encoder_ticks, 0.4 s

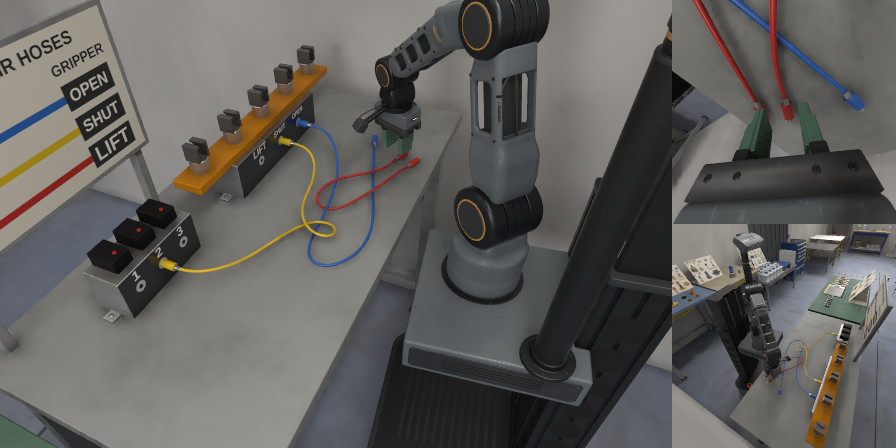R joints 48 7 123 -6 49 77, 288 -275 903, -4 -6 -100, 85 -52 0, 35. Torso joints 410. Base. Camera 122 696 1551, 24 -70 -68, -96 -29 -4
2594,2127,3452,1983,2603,2926,35,410,0,0,2048

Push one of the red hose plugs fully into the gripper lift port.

2595,2179,3473,1976,2529,2938,35,410,0,0,2048
